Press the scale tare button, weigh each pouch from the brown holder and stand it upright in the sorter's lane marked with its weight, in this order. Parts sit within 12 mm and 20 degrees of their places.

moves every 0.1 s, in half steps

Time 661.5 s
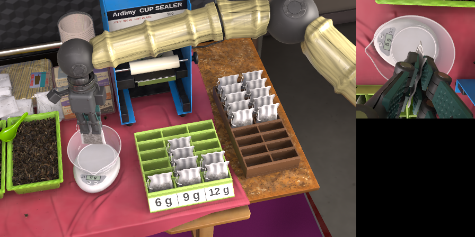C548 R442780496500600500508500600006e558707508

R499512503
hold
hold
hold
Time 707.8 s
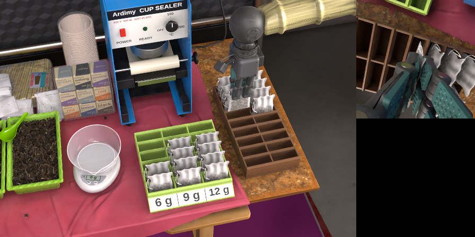C548 R539783530499600500475500597005e655714544

R492428493
R476446483499504498500
R454464472499506498500
R427484458501508497500
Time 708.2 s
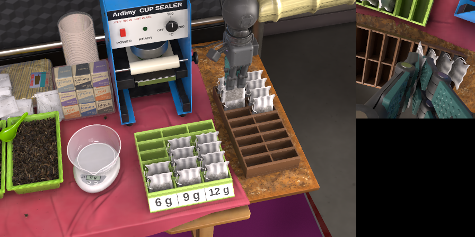C548 R533772526500600500478500598005e650708543

R408496450502510499500
R395502452500510500500
R392502459498510501500e421482486
R390502464501510502500
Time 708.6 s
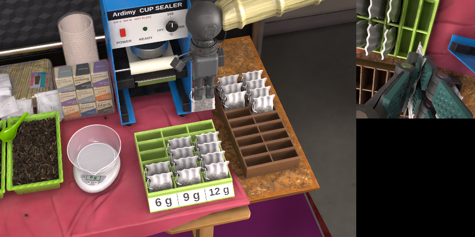C548 R511772516501600500486500599005e627699538

R389504467501510502500
R387504468501510502500
R388504469501510502500
R388504469498510501500
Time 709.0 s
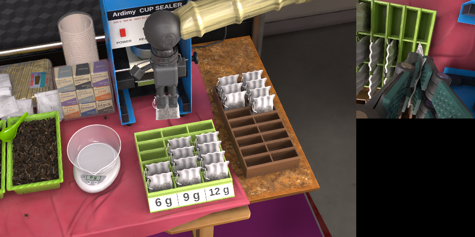C548 R488772509501600500493500600005e603696531

R388502469499510503500
R388502469501510502500
R390504468501512502500
R391506470501512502500
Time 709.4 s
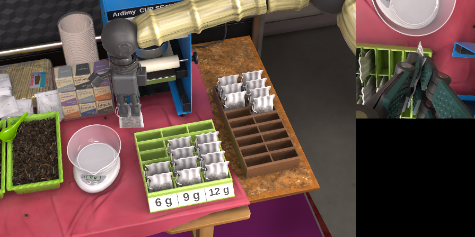C548 R464772502501600500501500600005e581697521

R394508473501510502500
R407514475501508502500
R422522479501506502500
R444532488501506502500
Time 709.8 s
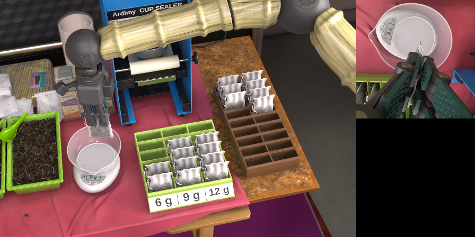C548 R446775497500600500506500600005e563701509

R463536494
R480532501
R492524502
hold
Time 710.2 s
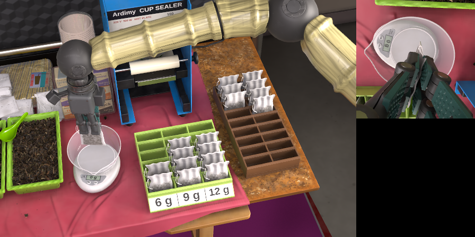C548 R442781496500600500508500600005e559705508

hold
R504500504
hold
hold
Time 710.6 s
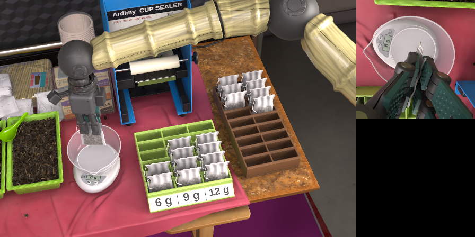C548 R443781497500600500508500600005e561704509

hold
R500504500
R499504498
R497506499
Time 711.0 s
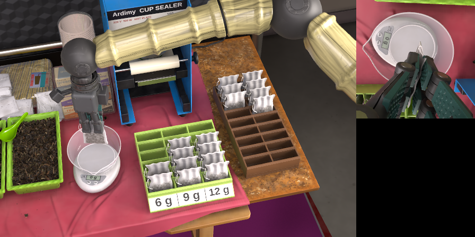C548 R444780497499600500508500600005e561704509

hold
hold
hold
R490524494
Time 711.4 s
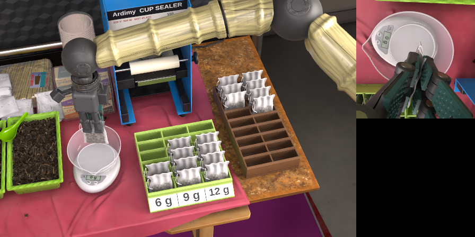C548 R444781497499600500508500600005e559705508

R494540496
R496548502
R499546503
R501536502
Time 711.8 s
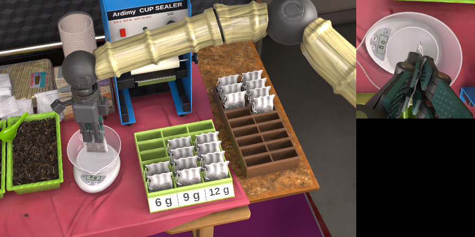C548 R443790497500600500508500600005e558708509

R501526502
R499516503
R498508501500500500520
hold
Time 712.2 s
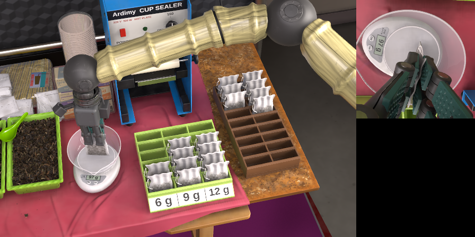C548 R443792497500600500507500600012e558710510

hold
R497504499
hold
hold
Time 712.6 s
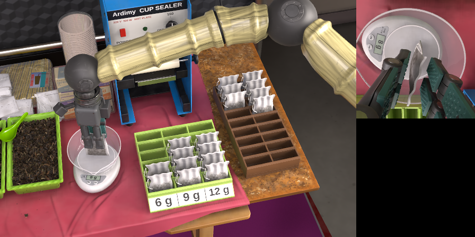C548 R444792497499600500508500600026e558710510

hold
hold
hold
hold
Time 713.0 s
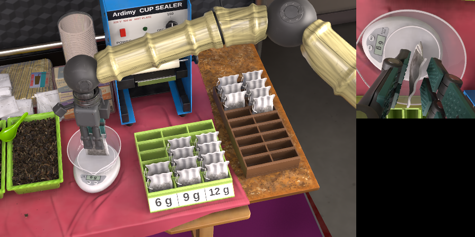C548 R443792497500600500508500600026e557710509

hold
hold
hold
hold
hold
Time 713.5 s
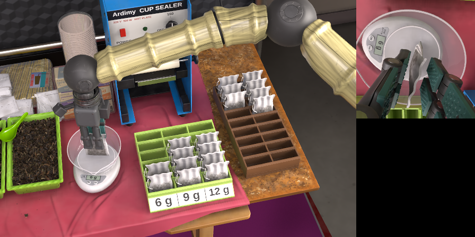C548 R444792497500600500508500600026e558710509

R495504498
hold
hold
hold
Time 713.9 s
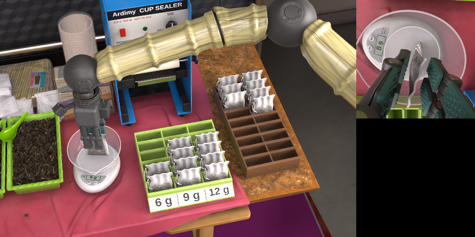C548 R443792497500600500508500600026e557710509

R497504499500500500481
hold
hold
hold
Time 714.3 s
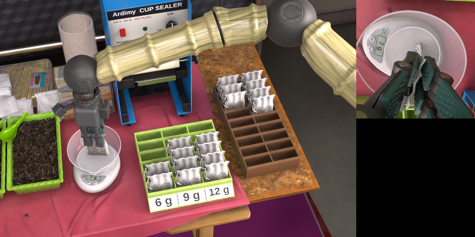C548 R443792497499600500508500600009e557710509

hold
R496504500500500500497
R496494500
R497476499
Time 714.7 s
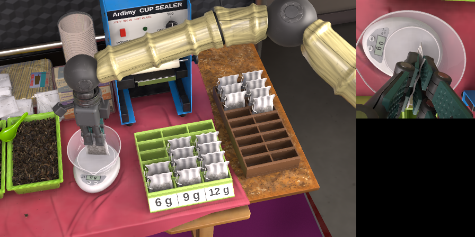C548 R443792497499600500508500600005e557710509

R501452497
R509436495500496500500
R528438493501492497500
R550450488501490497500
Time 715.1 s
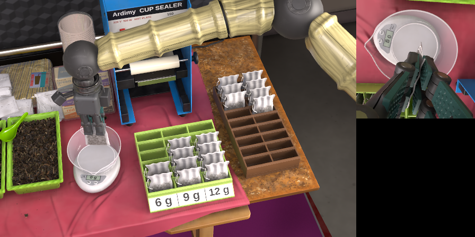C548 R446779496500600500505500600005e561703509

R570470483500486500500
R588486478500482500500
R597496475499480498500
R599502474499480498500
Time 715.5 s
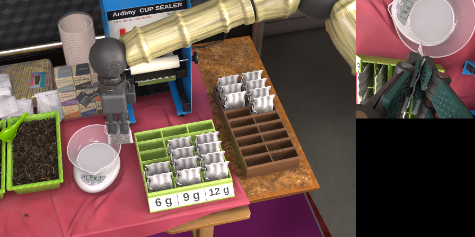C548 R463775491499600501492499600005e577696518

R587504476499482498500
R572506479499484498500
R550508479498486496500
R529508483
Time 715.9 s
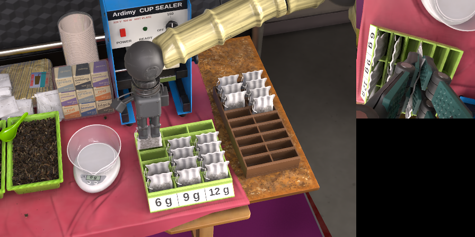C548 R480774487499600500480499598005e589694523

R516506492499496498500
R506506499499498498500
R499506498
hold
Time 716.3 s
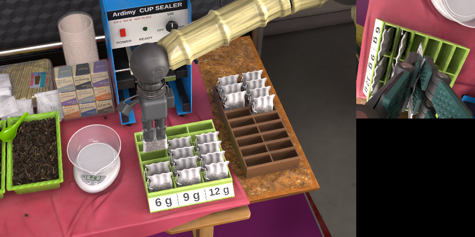C548 R483775486499600500478500598005e590693524

hold
hold
R496520502
R495540503
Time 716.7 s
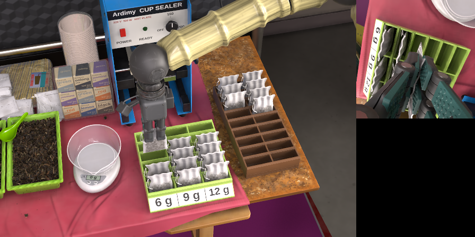C548 R483776486500600500478500598005e590694524

R495558503
R494566501
R497562499
R497558499
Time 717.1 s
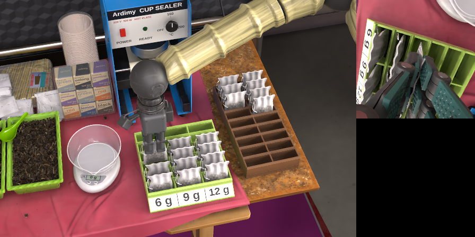C548 R482788486500600500478500598005e587699525

R496552502
R496550500
R497540499
R498528501
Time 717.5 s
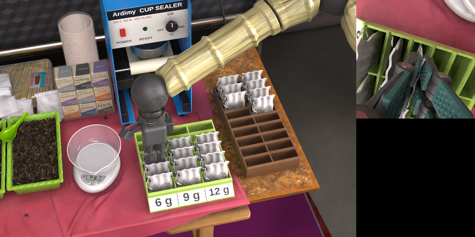C548 R482798486500600500478500598005e585703526

R498516501
hold
hold
hold
R497502499500500500514
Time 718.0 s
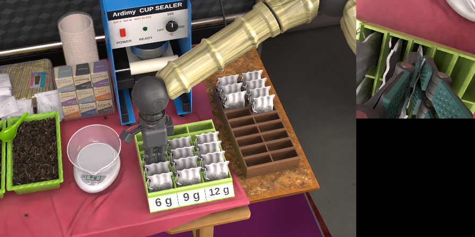C548 R482800486500600500478500598005e585703526

hold
hold
hold
R498492501
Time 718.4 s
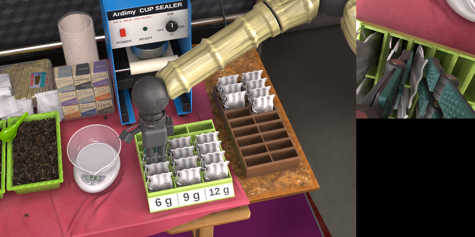C548 R482799486500600500478500598020e585703526

R498472501
R501454502
R506448504e547478514
R521454514e561484523
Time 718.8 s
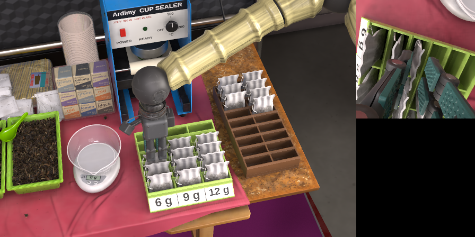C548 R483791486499600500478500598020e588700526

R544470529
R565484543
R579496554
R584502559
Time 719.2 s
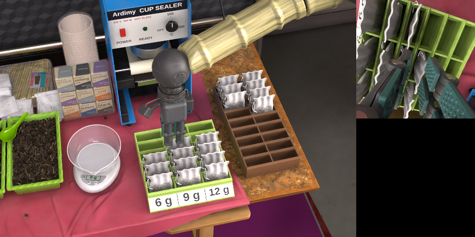C548 R497786495499600500478500598020e603699533

R586504559502498499500
R588504559
R588502559
R587504561
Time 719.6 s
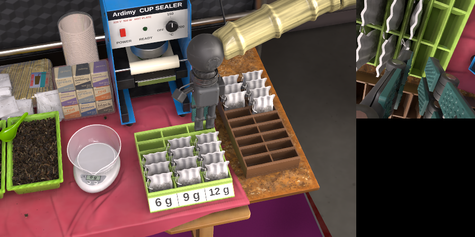C548 R516786507499600500477499597020e625702539

R587504561499498498500
R586502559e634550522
R588504559e634558517
R588504559501500497500e633560511
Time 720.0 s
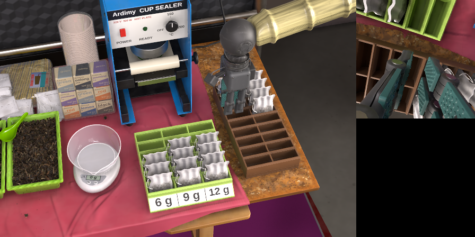C548 R535786520499600500476500597020e649711544

R586502559e628564505
R580506556501498497500
R569512548
R548518534
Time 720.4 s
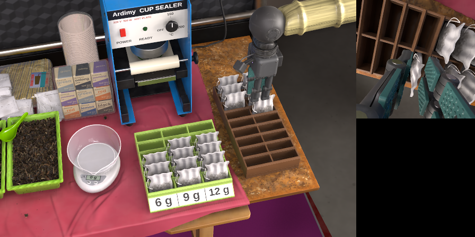C548 R553787532499600500475500597020e669722544

R525522519
R508520507
R499512503
hold
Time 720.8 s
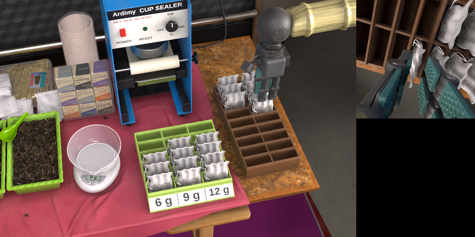C548 R557790534499600500475500597020e673725544

hold
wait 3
R496500500
hold
hold
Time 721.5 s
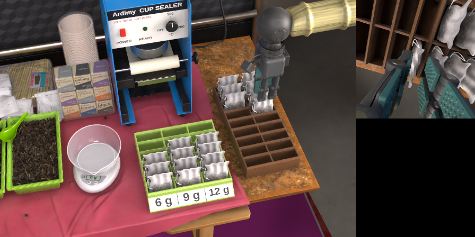C548 R556790534499600500476500597020e673725544

hold
R498516501
R498530501
R498540501
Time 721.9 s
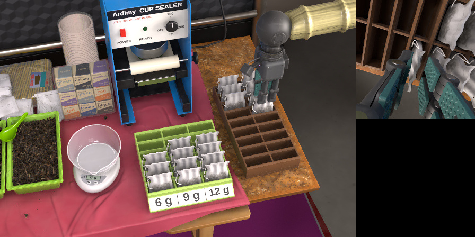C548 R557793534500600500476500597020e673725544

R496540502
R497534499
R497524499
R497512499
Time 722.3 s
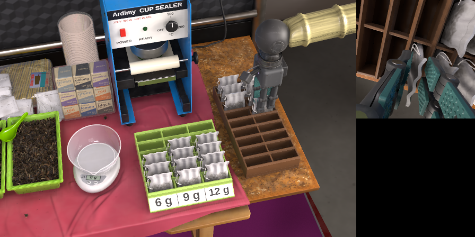C548 R557799534500600500476500597020e672727544

R497506499
hold
R498502501500500500487
hold
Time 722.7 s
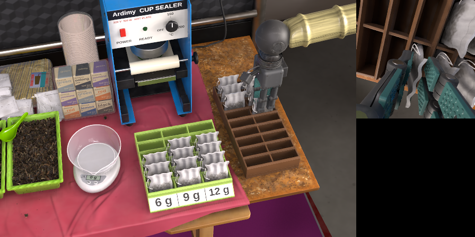C548 R557800535499600500476500597014e672727544

hold
hold
R497492499
R497470499
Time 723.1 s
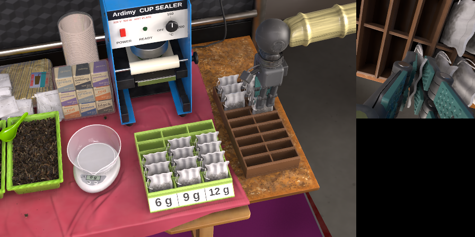C548 R557798535499600500476500597009e672727544

R497444499
R497426499500500500497
R497422499499500498497
R496428497499500498497
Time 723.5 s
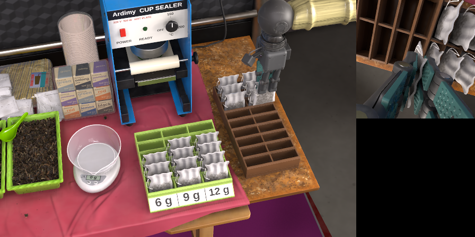C548 R557782535499600500476500597008e673723543

R486440494
R472454489502502499500
R447468480502504499500
R419482469500506500500e446464500
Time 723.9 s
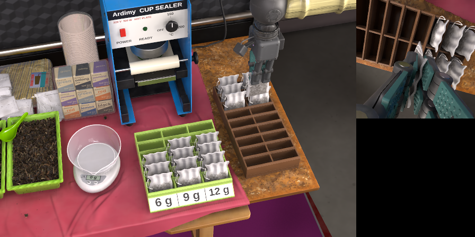C548 R549773531500600500477500597008e667716543

R402492462499508498500e428462500
R396500459500508500500
R393502458501508502500
R394502459500510500500
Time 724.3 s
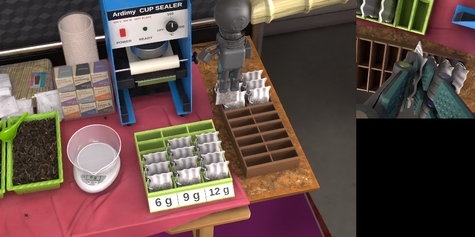C548 R527772523500600500484500599008e645704542

R392504460500510500500
R393504462499508503500
R394502464499508503500
R393502467501508502500
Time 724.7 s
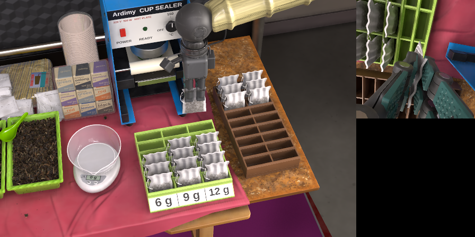C548 R505772515500600500490500600008e621697537

R392504468501508502500
R392502468501510502500
R392502469501510502500
R391504470501508502500
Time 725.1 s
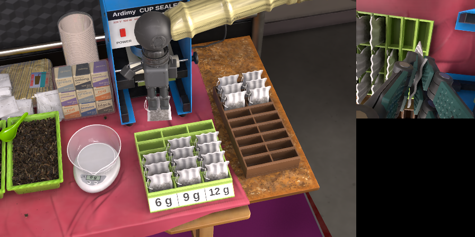C548 R482772508500600500497500600008e598694528

R392506469500508500500
R391504470501510502500
R392504469499510503500
R398506471501508502500
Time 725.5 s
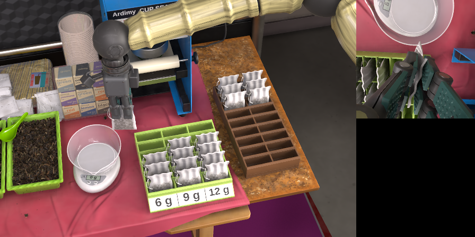C548 R460772501500600500503500600008e576696518

R407512475501508502500
R419518478501506502500
R438528484501504502500
R457534490501504502500
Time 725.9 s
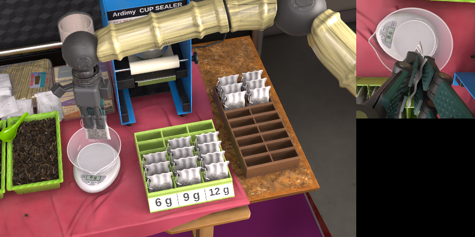C548 R445776497500600500507500600008e561701508

R474534497
R489526501
R499518503
hold
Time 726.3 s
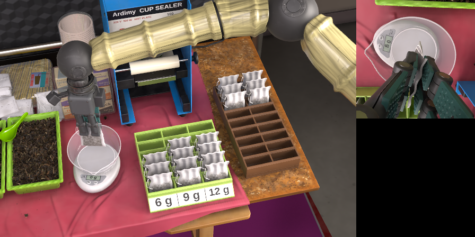C548 R442781496500600500508500600008e559704508

hold
hold
hold
hold
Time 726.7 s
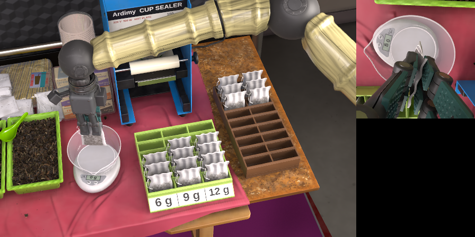C548 R443781497500600500508500600008e561703509

hold
R497504499
R497506499
hold
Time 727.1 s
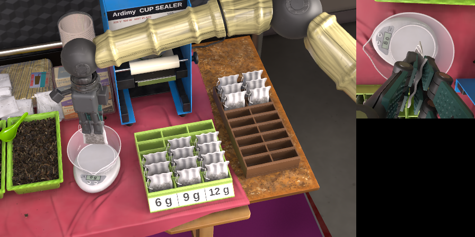C548 R444780497499600500508500600008e560704509

hold
hold
R491524496
R492540497
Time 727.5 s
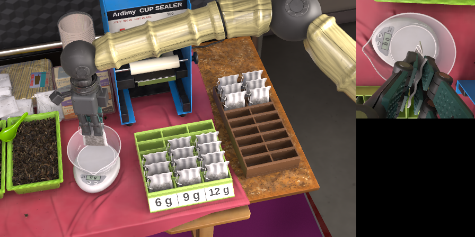C548 R443783497500600500508500600008e558705507

R496550500
R499546503500498500500
R501536502
R501526502
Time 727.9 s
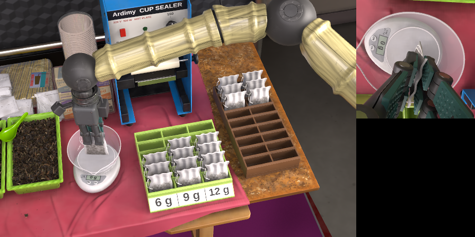C548 R443791497500600500507500600008e558709509

R499514503
R499508503500500500518
hold
R500504500
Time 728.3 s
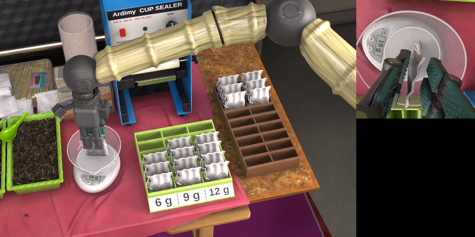C548 R443793497500600500507500600026e558709510

hold
hold
hold
hold
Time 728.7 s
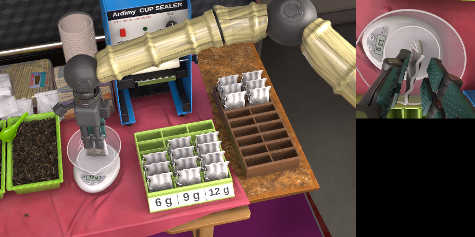C548 R444792497500600500507500600026e558709509

hold
hold
hold
hold
